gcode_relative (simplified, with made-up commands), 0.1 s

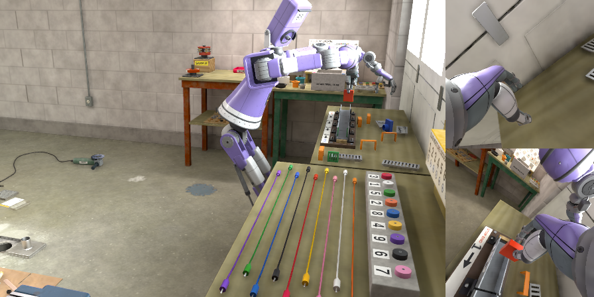R 463 228 1057, 2 -1 -100, 11 99 0, 10, tips 15 34 124, 24 59 125, 7 59 125, -10 43 56. L 662 399 1030, 0 0 -100, -100 8 0, 67, tips 15 -6 124, 24 -88 126, 6 -88 126, -10 -40 66. Base. Camera 485 -2306 1499, -28 91 -31, 96 29 0

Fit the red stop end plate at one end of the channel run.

T1 G91 G1 X-2.9 Y19.9 Z-1.4 A-0.1 B0.2 C2.1 S0.0
T2 G91 G1 X0.0 Y0.0 Z0.0 A0.0 B0.0 C0.0 S67.7
